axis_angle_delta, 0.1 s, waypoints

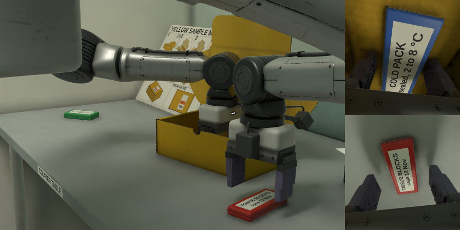R 417 -82 41, 0 0 -100, 21 -98 0, 81. L 534 150 18, 0 -1 -100, -99 -17 0, 80. Base. Camera -137 -636 336, 55 80 -23, 82 -57 0

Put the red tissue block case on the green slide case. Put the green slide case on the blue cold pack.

right position: 0.0 0.0 0.0
left position: 0.0 0.0 -0.1; rotation: 0.91 -0.42 -0.02 0.2; gripper: 8.6
base: 0.0 0.0 0.0
